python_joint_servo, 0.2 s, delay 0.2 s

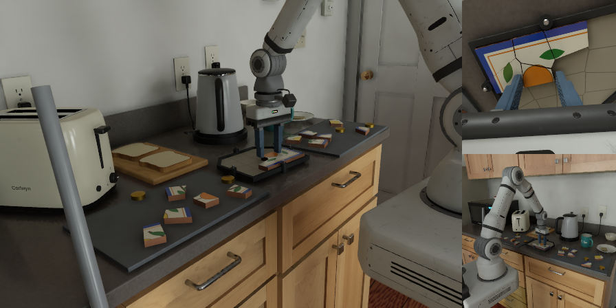R joints -6 27 116 0 37 11, 524 52 37, 0 0 -100, 9 100 0, 48. Torso joints 538. Base. Camera -167 722 351, 75 -59 -32, -63 -78 -4
arm.servo_j([-0.112, 0.467, 2.030, -0.002, 0.644, 0.199])
arm.gripper.move(0.048)
torso.move(0.538)
base.move(0.000, 0.000, 0.000)

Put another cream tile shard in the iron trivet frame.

arm.servo_j([-0.093, 0.412, 2.011, -0.002, 0.718, 0.167])
